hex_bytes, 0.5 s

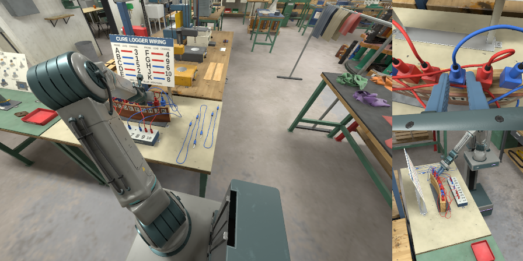R -285 492 710, -4 67 74, 100 1 5, 22. Base. Head -77 47. Camera 680, 0 73 68, 100 0 0

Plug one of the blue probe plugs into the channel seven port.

71B83955F7C484AB60CC9800800800800800
